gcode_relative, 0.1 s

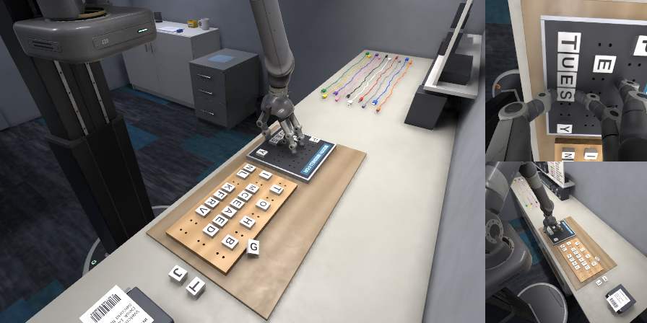R 473 327 828, 0 0 -100, 99 -17 0, 29, tips 0 -28 176, 30 95 176, 0 25 178, -30 95 176. Camera 755 -492 1373, -36 71 -60, 90 44 -2

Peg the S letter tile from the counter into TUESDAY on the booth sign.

G91 G1 X0.0 Y0.0 Z0.0 A0.0 B0.0 C0.0 S29.5
M100 (thumb) 0.0 -2.0 0.0
M100 (middle) 0.0 3.1 0.0
M100 (ring) 0.0 1.6 0.1
